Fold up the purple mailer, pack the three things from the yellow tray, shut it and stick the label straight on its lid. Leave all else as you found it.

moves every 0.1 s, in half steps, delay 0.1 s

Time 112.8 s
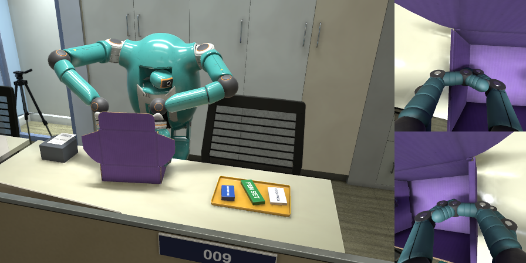C524 R413675564523591465403525503003t500488642i512476596m488539645e348586623 L462677562502595469400504505000t500511643i512524595m488480646e531604599

Li500495507
Lt500485492i500493511
Li500493513
Li500493515
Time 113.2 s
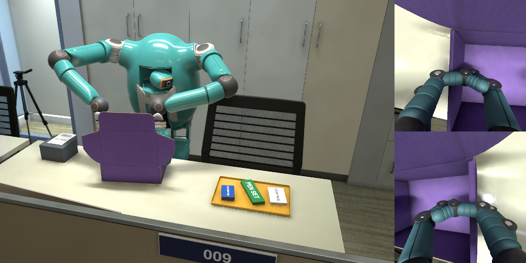C524 R413675564523591465403525503003t500488642i512476596m488539645e348586623 L462677562502595469400504505000t500503640i512523595m488478646e531604599

Li500492514
hold
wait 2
Lt500485490i500499502m500514498
Lt500484490i500499503m500516498
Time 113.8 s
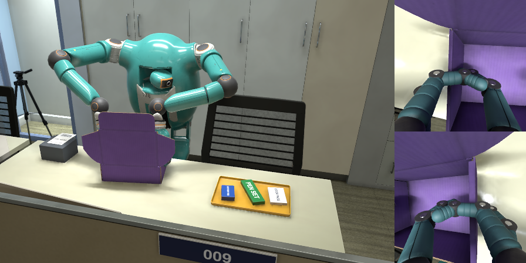C524 R413675564523591465403525503003t500488642i512476596m488539645e348586623 L461677562502595469400504505000t500502640i512522596m488477646e531604599

Lm500516497
Li500499505m500516497
hold
Li500499506m500516497
Li500499506m500516497
L505522496
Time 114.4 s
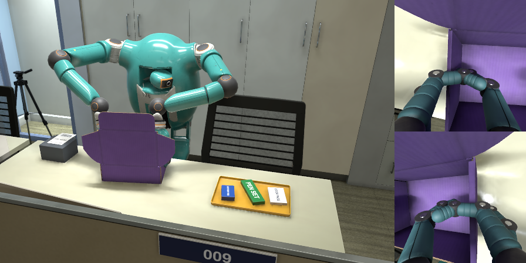C524 R413675564523591465403525503003t500488642i512476596m488539645e348586623 L461677562501595468400503505000t500499638i512522598m488475649e531604599

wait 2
L505524496503498492500
L506526495502498481500
L508528496501500476500
L508530496502500474500
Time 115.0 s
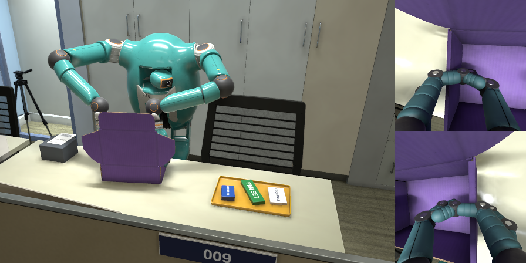C524 R413675564523591465403525503003t500488642i512476596m488539645e348586623 L461677562511594468401513504000t500498638i512521599m488476649e527604598

L508532496502498477500
L511532496503498482500
L512532497503500490500
L512534497502500494500
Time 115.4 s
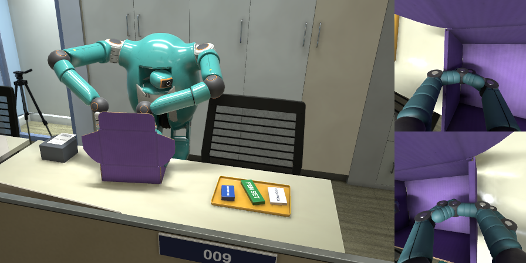C524 R413675564523591465403525503003t500488642i512476596m488539645e348586623 L461678562526591467404529504000t500497637i512521600m488478649e517604597

hold
hold
hold
L512530497505498514500
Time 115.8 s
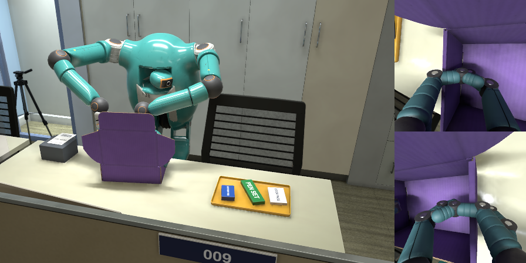C524 R413675564523591465403525503003t500488642i512476596m488539645e348586623 L461679562528590466405531504000t500496637i512520600m488478649e515604597

L512528497505498526500
L512530497506500532500i500501496
L511532496506500532500t500489493i500502495m500515497
L511534496506498532500t500489492i500501494
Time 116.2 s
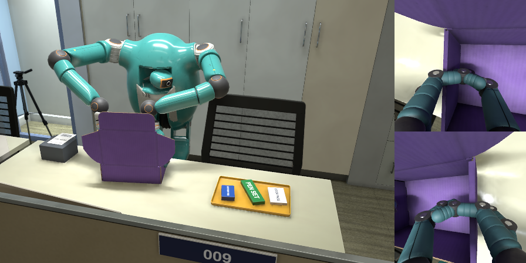C524 R413675564523591465403525503003t500488642i512476596m488539645e348586623 L461678562514593467402517505000t500495636i512522598m488475649e522604597

L510536497506498532500t500488491i500501495m500516497
L512538497506500525500t500488491m500517497
L512542497505500516500t500488491i500501499m500518498
hold
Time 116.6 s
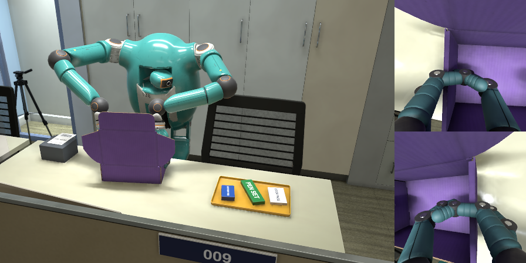C524 R413675564523591465403526503003t500488642i512476596m488539645e348586623 L460677562500595467400501505000t500493634i512522595m488470651e531605600

hold
hold
L514544498505498496500
L514546498505498484500
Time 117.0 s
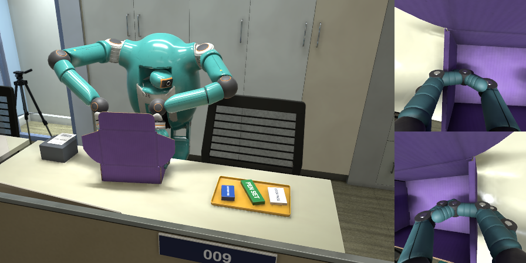C524 R413675564523591465403526503003t500488642i512476596m488539645e348586623 L460677562500594467400502505000t500492634i512522595m488470652e531605600

L514546498506498479500
L514544498504500478500
L514544498504500481500
L515542496503498482500i500502501m500516497
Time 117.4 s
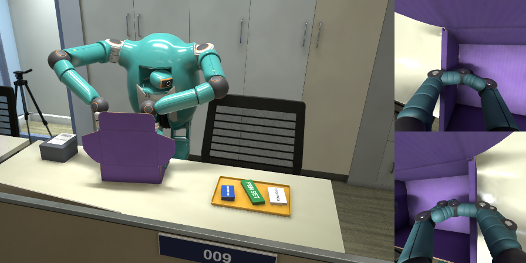C524 R413675564523591465403525503003t500488642i512476596m488539645e348586623 L460679562520592467403523505000t500491633i512520597m488473652e519605597

L518540496504498488500i500503502
L520538497504498495500i500505502m500515498
Li500506501
Li500507499m500515498
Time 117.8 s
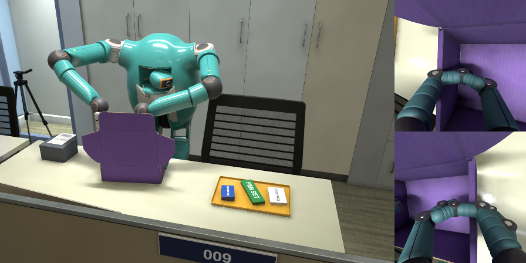C524 R413675564523591465403526503003t500488642i512476596m488539645e348586623 L460680562527590466405530504000t500491631i512521599m488473652e515605597

L521536498i500507498
hold
Lt500508507i500500498m500499500
Lt500524513i500499496m500499500
Lt500524512i500498496
Lt500521507i500497496m500501500
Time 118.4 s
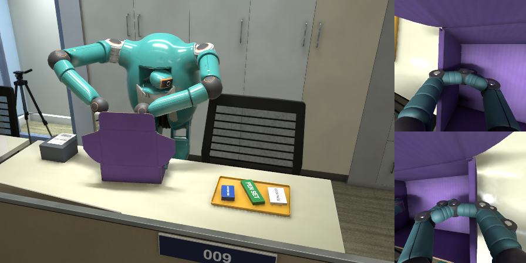C524 R413675564523591465403526503003t500488642i512476596m488539645e348586623 L461680562527590466405530504000t500504640i512522596m488473653e515605597

Lt500506502i500496501
Lt500499499i500497506
Lt500495498i500497511
Li500497512
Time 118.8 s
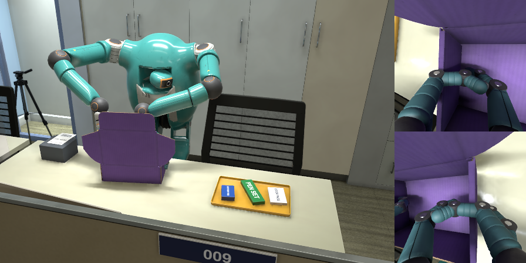C524 R413675564523591465403526503003t500488642i512476596m488539645e348586623 L461680562528590466405531504000t500514643i512521594m488473653e515605597

Li500496512
Li500495512
hold
Li500495507
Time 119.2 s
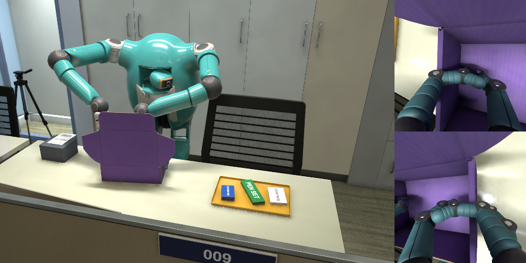C524 R413675564523591465403526503003t500488642i512476596m488539645e348586623 L460680562528590466405531504000t500512642i512522601m488472653e514605597

Li500495503
Li500495499
L517536498504498511500
L513536500505498516500
L511540498507498518500
L510544500505500516500
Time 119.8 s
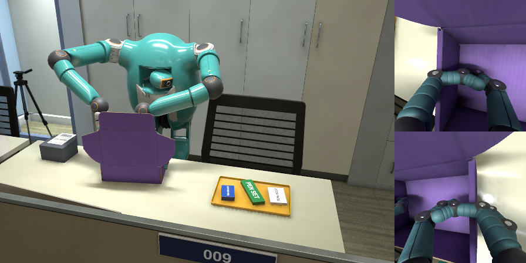C524 R413675564523591465403526503003t500488642i512476596m488539645e348586623 L460680562523591467403526504000t500512642i512520597m488470653e516605597

L511544498505500514500
Li500504500
Li500506500
Li500507499
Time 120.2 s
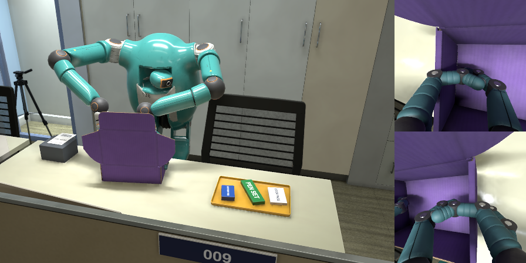C524 R413675564523591465403526503003t500488642i512476596m488539645e348586623 L459680562521592466403523504001t500512642i512521598m488469653e517606597

Li500507499m500489500
Lt500499500i500504498m500477500
Li500500497m500477499
Li500496497m500480497
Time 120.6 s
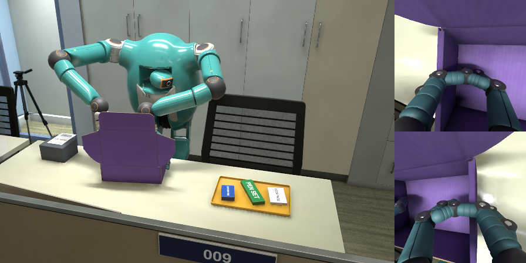C524 R413675564523591465403526503003t500488642i512476596m488539645e348586623 L460680561520592466403523504005t500512642i512526599m488453654e518606597

Li500493500
Li500491502m500495499
Li500491502
Lt500500499
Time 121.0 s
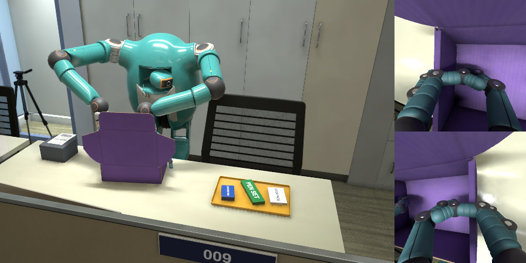C524 R413675564523591465403526503002t500488642i512476596m488539645e348586623 L458680562520592466403523504013t500511642i512519596m488443651e517606597

Lt500499499i500496504m500501500
Li500501506
Lt500499499i500504503
Li500507500
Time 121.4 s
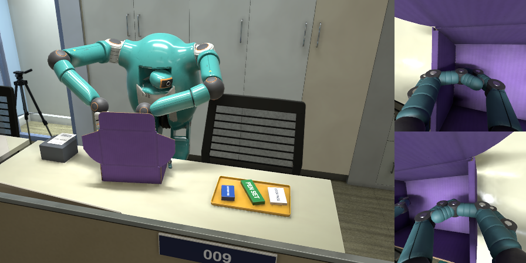C524 R413675564523591465403526503002t500488642i512476596m488539645e348586623 L458680562521592466403523504012t500511641i512519599m488444651e517606597

Li500508498
R502530501 L516536499i500508497
R499508502 L506514499i500505497
R497480500 L496482499i500500496
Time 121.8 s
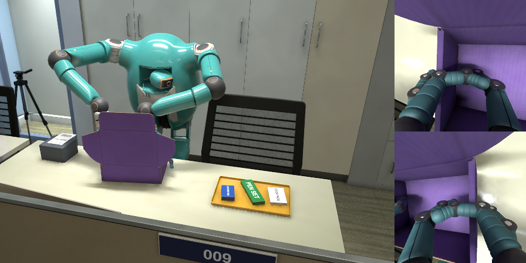C524 R413675564523591466403526503003t500488642i512476598m488539645e348586623 L460680562520592467403523504008t500510640i512527598m488444651e518606597

R497444498t500499501i500503500m500503501e489460512 L492440497i500495499
R501418498i500501496e490446513 L496410499i500493501m500499499
R501448506 L498442506t500499499i500495500m500498497
Rt500502499i500499498 Li500498501m500496497
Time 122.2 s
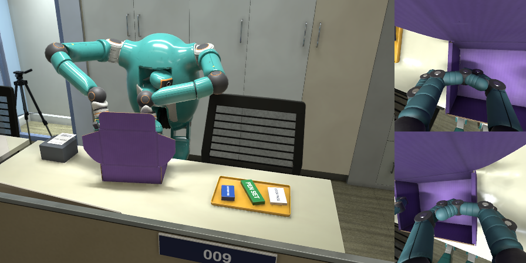C524 R413662564524591466404527503006t500487643i512479598m488541646e346578625 L459666561518593468402520504010t500510640i512522597m488444651e520599596

Rt500503497m500500501 L500506497t500499499m500497497
Rt500503497 Lt500499499m500500497
Rt500502498m500499500 Lm500501498
Rt500502499
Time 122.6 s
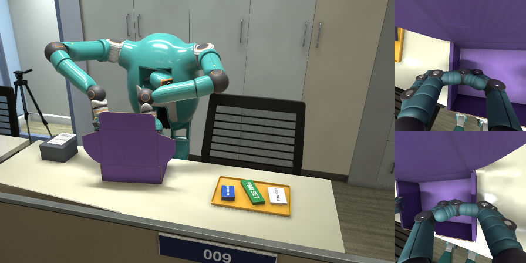C524 R413662564524591466404527503003t500490640i512479597m488541647e345577626 L459665561518593468402520504010t500509639i512521597m488443647e521598596

Rt500501499 L499508504
R502508501 L500510507
hold
R500506503
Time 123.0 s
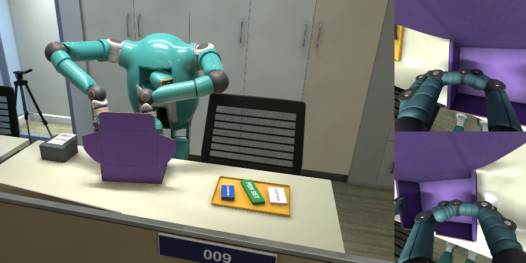C524 R413662564524591467404527503001t500491639i512479597m488541646e346578625 L459666562518593468402520504010t500509639i512521597m488443647e521598596

hold
hold
R468488523500504507500t500490504i500502510m500498500 L542502507503496502500t500509504i500497510m500501500
R436474542501506516500t500455506i500542548m500490500 L584496511505494504500t500546507i500452547m500510500
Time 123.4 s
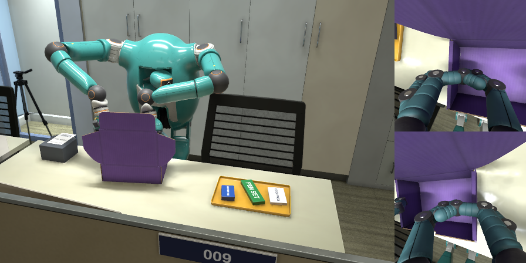C524 R410662566522592466403525505003t500490640i512479599m488540646e344576627 L462666562518594469402520503011t500510640i512521599m488443647e524598597

R416474532501508518500t500459506i500545548m500488500 L603492512505492506500t500543506i500433548m500511500
R407488511501508518500t500468502m500488500 L603492512505492506500t500534502m500505500
R402498492502506517500t500486499i500522510m500494500e473486530 L602494511505492506500t500515499i500462509m500505500
R402504484502506517500t500493499m500495500e482488521 L600494510505494506500t500513500i500489500m500502500
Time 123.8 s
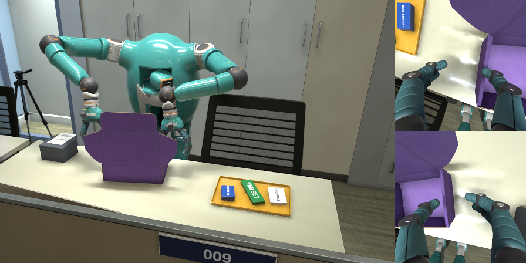C524 R390657569508594466401512510059t500449646i512521646m488528647e336571635 L484664565515595473401515498081t500553646i512459647m488451647e546594604

R412504484501506516500t500489500i500501500m500498500 L602494504505494504500t500507501i500501499m500505500
R428504489502506514500t500506501i500492498m500487498 L604496495505492504500t500502499i500498500m500501500
R456502492501504508500t500509500i500501500m500497500 L600496477505492506500t500490499i500497500
R485504496t500517499 L593502465505492506500t500489499
